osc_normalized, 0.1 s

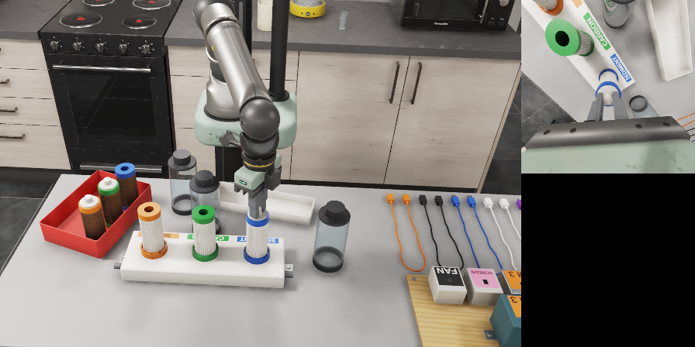R 649 126 180, 1 0 -100, -87 50 0, 16. Base. Camera 1514 161 911, -81 -3 -59, -5 100 2

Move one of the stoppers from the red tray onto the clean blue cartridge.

[0.000, 0.000, 0.025, 0.000, 0.000, 0.000, 1.00, 0.000, 0.000, 0.000]
